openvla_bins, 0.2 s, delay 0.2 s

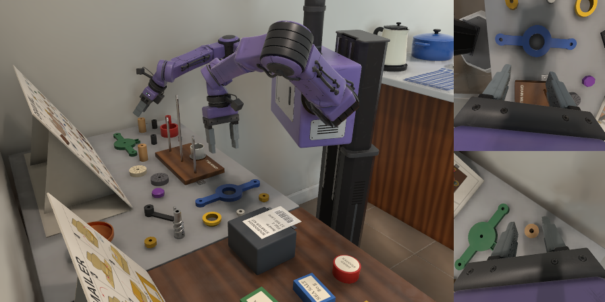R -348 -164 1532, -59 66 47, 22 -43 87, 45. L -10 -14 1128, 9 96 28, -91 20 -37, 64. Base. Camera 613, -2 -90 -44

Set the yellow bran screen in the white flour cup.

128 128 128 128 128 128 122 121 154 102 108 137 125 173 128 128 128
